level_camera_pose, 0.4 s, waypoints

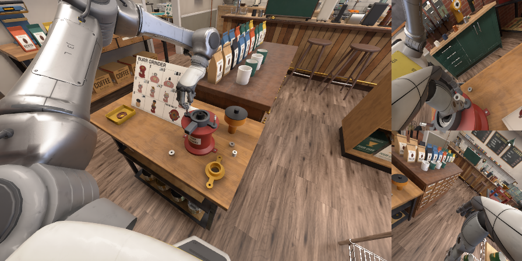R 499 103 76, 0 100 0, 42 0 91, 104, tips 9 -10 133, 25 112 135, 7 113 135, -11 113 131. L -37 338 485, -1 100 -2, 54 2 84, 10, tips 16 -37 134, 26 -63 135, 7 -63 135, -11 -47 60. Base. Head 25 45. Camera 547, 0 71 70, 100 0 0
R625526269500600500542500591104t500500500i500500500m500500500r500500500 L491584371499600498554502584010t500500500i500500500m500500500r500500500 B500500500 E500500

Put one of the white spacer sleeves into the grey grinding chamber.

L491585371499600498554502584000t497484494i498508497m500507497
